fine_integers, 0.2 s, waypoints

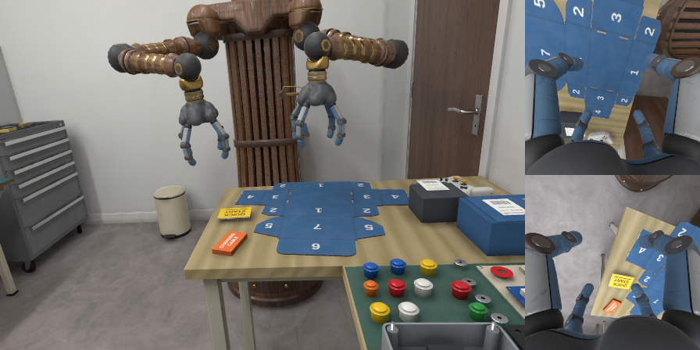R 692 -130 179, -9 6 -99, 44 90 2, 136, tips 0 -82 179, 74 0 179, 0 73 179, -74 0 179. L 675 242 206, 0 -4 -100, -61 -79 3, 147, tips 0 86 179, 80 0 179, 0 -80 179, -80 0 179. Base. Camera 1779 182 440, -95 -11 -31, -9 99 -8
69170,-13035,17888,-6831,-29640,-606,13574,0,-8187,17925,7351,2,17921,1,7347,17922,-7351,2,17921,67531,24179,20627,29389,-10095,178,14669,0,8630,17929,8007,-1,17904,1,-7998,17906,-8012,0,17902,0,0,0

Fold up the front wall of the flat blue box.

70301,-7891,16961,-8340,-29122,-800,11657,0,-7278,17925,6151,2,17921,1,6147,17922,-6151,2,17921,68143,25393,19993,28379,-12310,202,14385,0,8270,17928,8156,-1,17850,0,-8199,17852,-8160,0,17848,31,16,1
